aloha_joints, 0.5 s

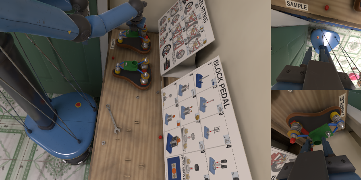R joints -49 41 46 11 -66 151, 487 311 136, 11 40 -91, -96 26 0, 41. L joints -6 -36 137 0 -101 6, 216 202 124, 0 0 -100, 0 -100 0, 28. Torso joints 815. Base. Camera 432 -544 865, 7 52 -85, 99 3 11
[-0.101, -0.623, 2.388, -0.001, -1.762, 0.101, 0.29, -0.851, 0.723, 0.799, 0.200, -1.147, 2.641, 0.44, 0.815, 0.000, 0.000, 0.000]

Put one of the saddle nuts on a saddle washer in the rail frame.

[-0.106, -0.625, 2.389, -0.002, -1.761, 0.106, 0.29, -0.839, 0.532, 1.265, 0.176, -1.427, 2.654, 0.43, 0.815, 0.000, 0.000, 0.000]
